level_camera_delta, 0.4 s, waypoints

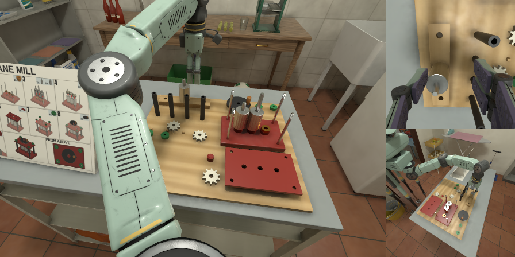R 6 326 607, 0 100 0, -13 0 -99, 60. Base. Head -10 45. Camera 493, 0 70 71, 100 0 0

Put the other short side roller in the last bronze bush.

R458532533501500500500 B500500500
